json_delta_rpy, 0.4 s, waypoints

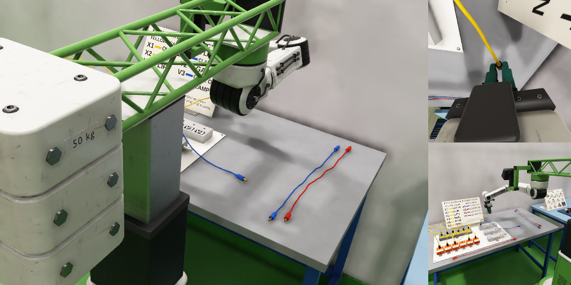R 847 247 956, 7 -19 -98, 94 35 0, 15. Base. Camera -712 -485 1813, 76 39 -53, 50 -86 8

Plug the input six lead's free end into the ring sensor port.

{"arm": {"position": {"x": -8.2, "y": 39.9, "z": 44.9}, "rotation": {"roll": 25.5, "pitch": 8.8, "yaw": -6.8}, "grip": 0.00}, "base": {"forward": 0.5, "left": -0.6, "turn_left": 0.0}}
